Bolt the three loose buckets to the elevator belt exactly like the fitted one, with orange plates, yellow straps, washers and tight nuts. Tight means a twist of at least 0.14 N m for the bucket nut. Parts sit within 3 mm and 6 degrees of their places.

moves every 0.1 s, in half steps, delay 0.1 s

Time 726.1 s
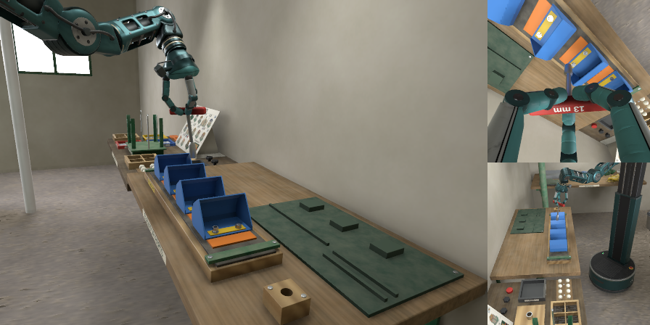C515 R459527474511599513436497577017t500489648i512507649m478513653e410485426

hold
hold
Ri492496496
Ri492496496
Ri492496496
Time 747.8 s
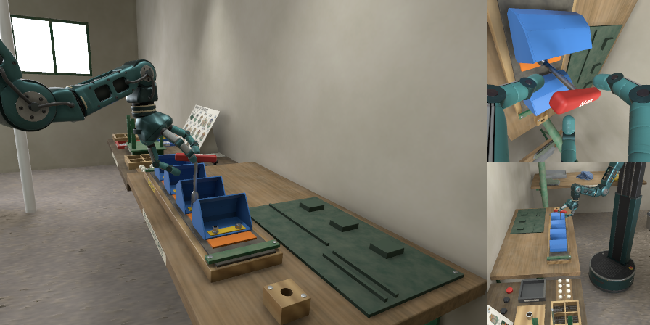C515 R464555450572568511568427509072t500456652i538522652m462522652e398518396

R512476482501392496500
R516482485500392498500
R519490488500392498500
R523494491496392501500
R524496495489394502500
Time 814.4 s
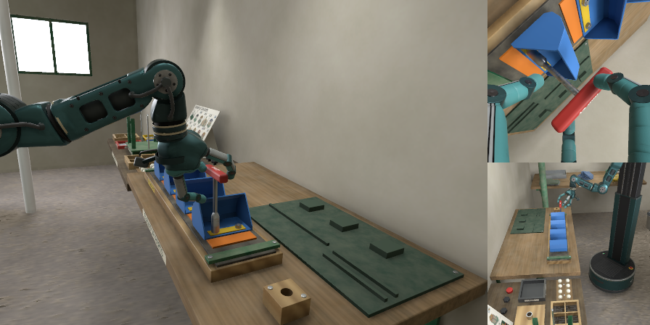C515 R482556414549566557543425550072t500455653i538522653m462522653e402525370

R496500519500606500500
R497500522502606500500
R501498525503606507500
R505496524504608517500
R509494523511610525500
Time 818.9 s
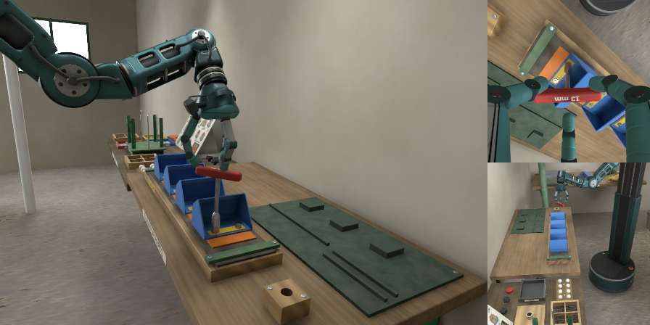C515 R484546415500600500441500581060t500462653i533519653m467519652e422506394

R508512512500492498500t500503500i497498500m502499500
R506520510500492498500t500509500i493496500m507496500
R503528505t500512500i489494500m510494500
R502530500t500512500i489494500m510494500
R500524500t500512500i489494500m510494500
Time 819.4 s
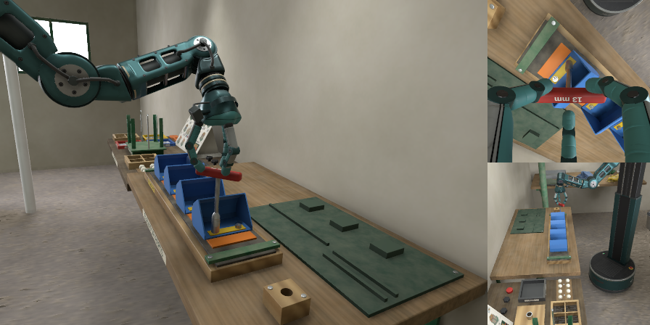C515 R486550417500600500438500578046t500470653i527516653m472516653e421507394

R500514500t500512500i489494500m511494500
R500504500t500505500i493496500m510494500
Rt500498499i494497499m500500499
Rt500505498i495497497m507496496
R498500500500508500500t500511496i489494494m513492493
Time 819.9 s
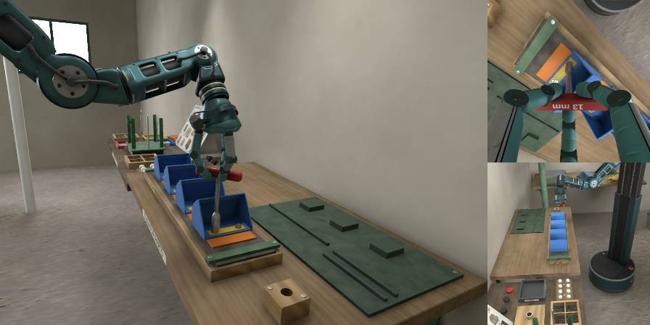C515 R486553417501600500438500578025t500480653i517510654m480512655e421507394

R498500498500516500500t500515494i484491490m520489490
R497498497500530500500i483490490m522487488
R493498496500538500500i485492492m521488490
R493498496500534500500t500506497i486493492m522488489
R495498497498524502500t500503499i487494493
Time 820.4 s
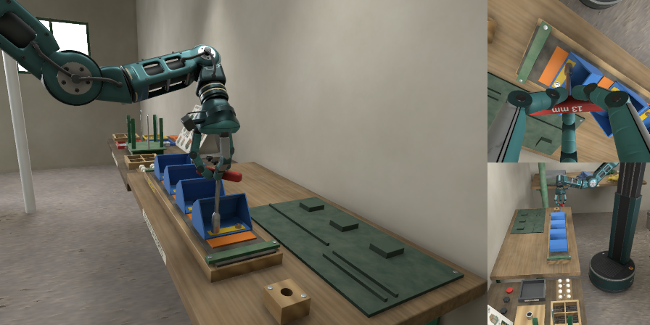C515 R485553416501600500457500590015t500491649i511506651m478513654e423505395

R497498497498512502500i487495493m524487489
Ri487496493m524488488
R498500500500502500500i487496493m524488489
Ri486497493m524488488
Ri486498493m525488488
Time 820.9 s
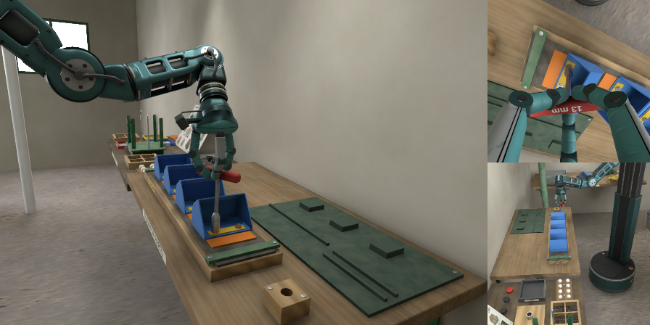C515 R484553416501600500464501593015t500491649i511506651m477513654e423504395

Rt499502499i486498493m525488488
Rt499502499i485499493m525488488
Rt499502499i485499493m525489488
R500498498t499502499i485500492m526489487
R500498498500502502500t499501499i485500492m526489487
Rt499501499i485501492m526489487
Rt499501500i485501493m526489488
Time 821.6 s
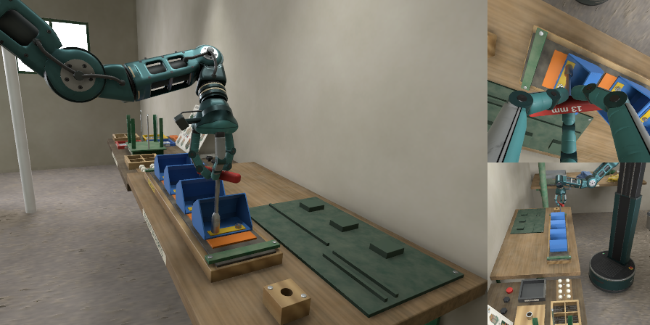C515 R484553416500600500464500593015t500490649i511506651m477513654e423504395

Rt499501500i485501493m526489487
R498498500500504500500t499501500i485500493m526489487
R498498500500508500500t499501500i485500493m526489487
R498498500500512502500t499501500i485500493m527489487
R500498500500514502500t499501500i485500493m527489487
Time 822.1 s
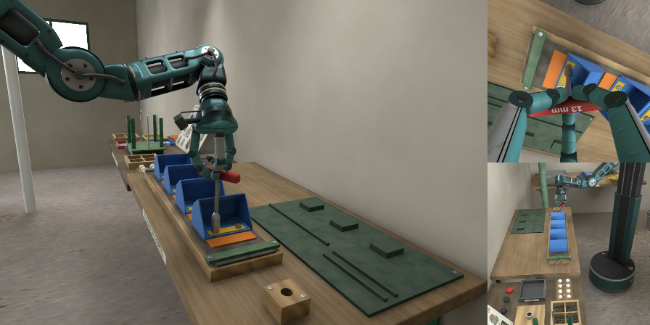C515 R484553416501600500468500595016t500490650i511506651m477513654e424504396

R500498500500512500500t498500500i485500493m527490487
R498498500500506500500t498500499i485500493m527490487
Rt498500499i485500493m527490487
Rt498501500i485500493m527490487
Rt499501500i485500493m527490487
Rt498501500i485500493m527490487
Rt498501500i485500493m527490487
Rt498501500i485500493m527490487
Rt498501499i485500493m527490486
Rt498501499i485500493m527490487
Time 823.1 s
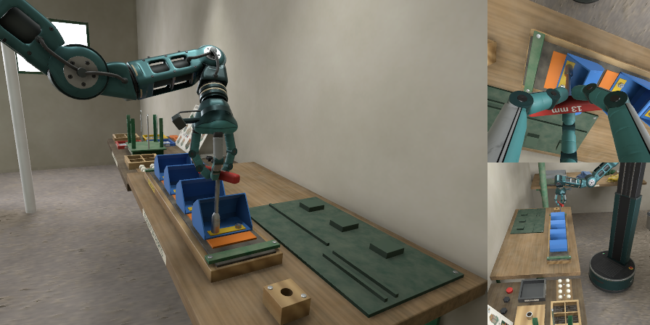C515 R484553416501600500472500596016t500490650i511506651m478513654e424503396

Rt498501499i485500493m527490487
R500496500t498501500i485500493m527490487
Rt498501500i485500493m527490487
R501496504t498501500i485500493m527490487 B498500500
R504496511t498501499i485500493m527490487 B494500500
R505496515t498501499i485500493m527490487 B491500500
R506496518t498501499i485500493m527490487 B489500499
R508496518t498501500i485500493m527490487 B488500499
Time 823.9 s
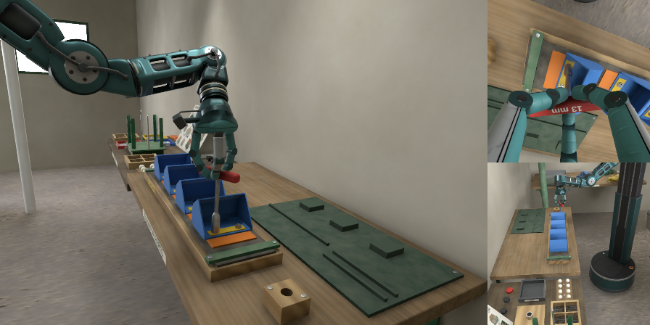C515 R484553416501600500472501596016t500490650i511506651m478513654e425501396

R508496518t498501500i485500493m527490487 B488500499
R505496515t498501500i485500493m527490487 B491500499
R502498511t498501499i485500493m527490487 B494500499
Rt498501499i485500493m527490487
R499498504t498501499i485500493m527490487
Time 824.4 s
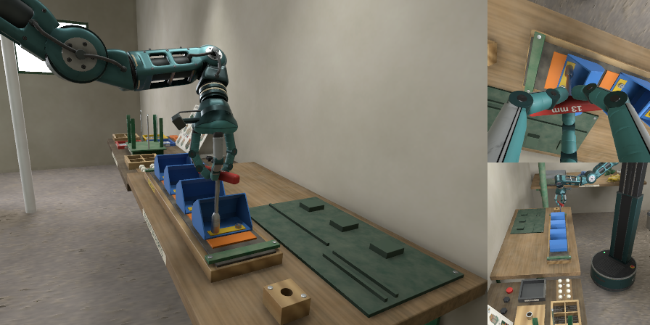C515 R484553415501600500472500596016t500490650i511507651m478513654e425496394

Rt498501500i485500493m527490487
Rt498501500i485500493m527490487
Rt498501500i485500493m527490487
R498496500t498501499i485500493m527490487
Rt498501499i485500493m527490487
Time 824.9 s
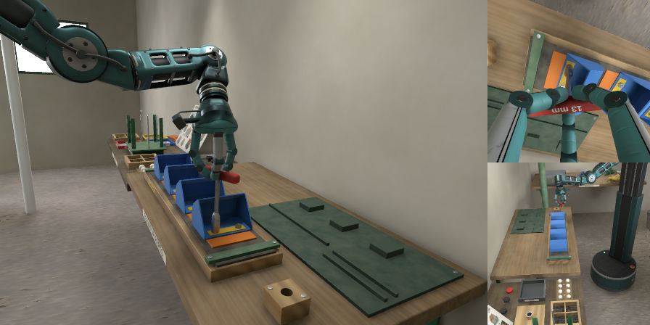C515 R484553416501600500472500596016t500490650i511507651m478513654e425496394

R500498500t498501499i485500493m527490487
Rt498501500i485500493m527490487
Rt498501500i485500493m527490487
R498500500500502500500t498501500i485500493m527490487
R498500500500510500500t498501499i485500493m527490487
R498498500500520500500t498501499i485500493m527490487
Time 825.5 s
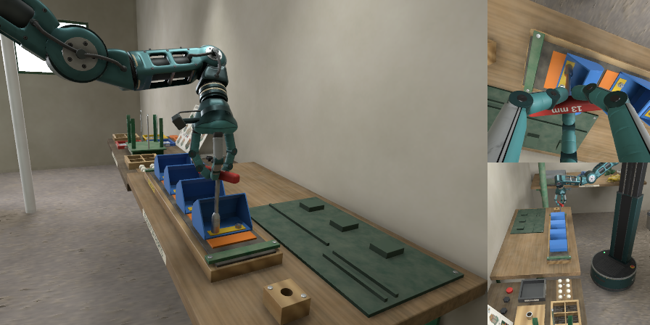C515 R484553416501600500473500596016t500490650i511506651m478513654e425496394

R500498502500526500500t498501500i485500493m527490487
R500498502500524502500t498501500i485500493m527490487
R498498500500514502500t498501500i485500493m527490487
Rt498501499i485500493m527490487
Rt498501499i485500493m527490487
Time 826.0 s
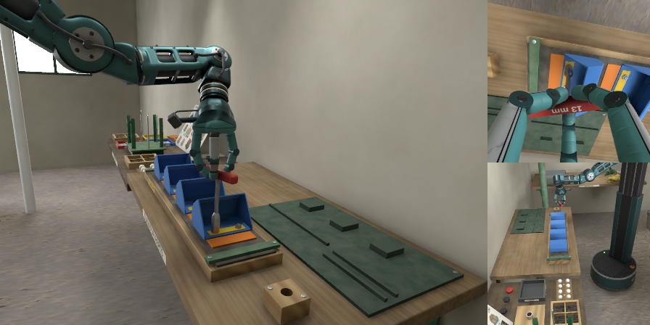C515 R484553416501600500488500599016t500490650i511506651m477513654e428492395

Rt498501499i485500493m527490487
R500498500500500500500t498501500i485500493m527490487
R500498500500494500500t498501500i485500493m527490487
R500496498500488500500t498501500i485500493m527490487
R500490498500484500500t498501499i485500493m527490487
R500478498500482500500t498501499i485500493m527490487
